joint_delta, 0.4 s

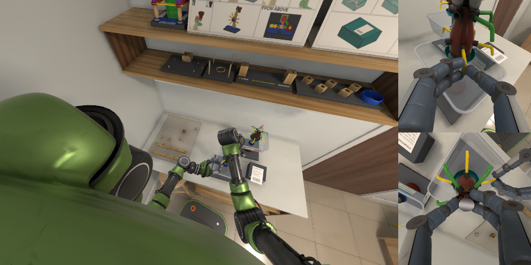R joints -40 13 101 -39 -100 -116, 483 26 294, 0 0 -100, -80 59 0, 15, tips 0 -15 144, 12 16 146, -12 16 146. L joints 5 -25 102 78 -79 6, 412 62 217, 76 -53 -37, -55 -83 5, 0, tips 0 9 145, 12 -8 147, -12 -8 147. Torso joints 786. Base. Camera 94 35 1019, 48 26 -83, 48 -88 0

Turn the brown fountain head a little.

R500500499499502500486t500519491i500483493m500482492 L493506497500506505499t500492496i500506497m500508497 B500500500
